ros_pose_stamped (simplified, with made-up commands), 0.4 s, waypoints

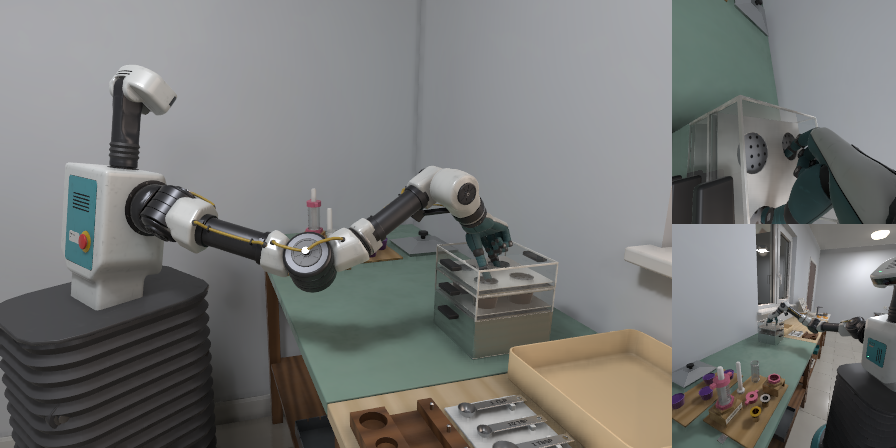R 489 -725 156, 7 -37 -93, 98 18 0, 49, tips 15 3 124, 15 90 125, 6 44 74, -10 41 64, -21 39 59. Base. Camera -504 -1128 521, 74 63 -25, 65 -76 -1
pose: {position: {x: 0.4890, y: -0.7246, z: 0.1561}, orientation: {x: 0.630, y: 0.753, z: -0.122, w: 0.146}}
gripper: {position: 0.0490}
thumb: {thumb_x: 0.0148, thumb_y: 0.0031, thumb_z: 0.1245}
index: {index_x: 0.0155, index_y: 0.0905, index_z: 0.1255}
middle: {middle_x: 0.0062, middle_y: 0.0438, middle_z: 0.0735}
ring: {ring_x: -0.0099, ring_y: 0.0413, ring_z: 0.0639}
little: {little_x: -0.0212, little_y: 0.0388, little_z: 0.0587}
base: {forward: 0.0000, left: 0.0000, turn_left: 0.000}

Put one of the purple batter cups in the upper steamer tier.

pose: {position: {x: 0.4961, y: -0.7098, z: 0.2144}, orientation: {x: 0.623, y: 0.760, z: -0.119, w: 0.141}}
gripper: {position: 0.0452}
thumb: {thumb_x: 0.0151, thumb_y: 0.0048, thumb_z: 0.1245}
index: {index_x: 0.0150, index_y: 0.0879, index_z: 0.1255}
middle: {middle_x: 0.0062, middle_y: 0.0438, middle_z: 0.0748}
ring: {ring_x: -0.0099, ring_y: 0.0398, ring_z: 0.0658}
little: {little_x: -0.0211, little_y: 0.0388, little_z: 0.0600}
base: {forward: 0.0001, left: -0.0001, turn_left: 0.000}
